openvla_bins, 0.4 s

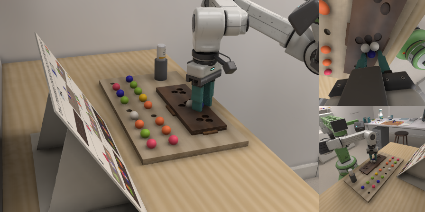R 116 -7 1125, -1 90 44, 66 -32 68, 35. Camera 532, 1 -90 -44

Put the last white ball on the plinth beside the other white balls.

96 109 112 128 128 128 94
